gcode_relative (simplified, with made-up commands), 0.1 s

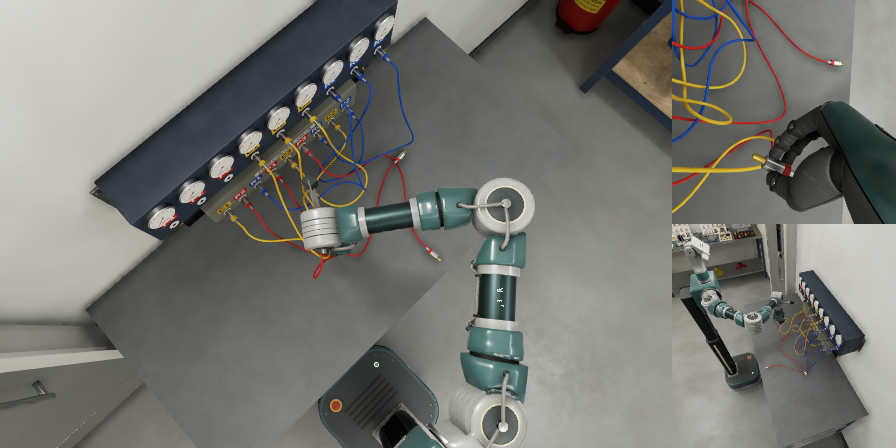R 508 -199 258, 29 42 -86, -40 -77 -50, 10, tips 17 33 123, 24 57 125, 7 58 124, -10 42 56, -22 42 51. Base. Camera 326 -86 1322, 16 -15 -97, -69 -72 0

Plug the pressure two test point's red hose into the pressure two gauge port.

G91 G1 X12.4 Y15.9 Z10.5 A1.9 B-0.7 C4.4 S0.0
M100 (thumb) 1.1 0.1 0.5
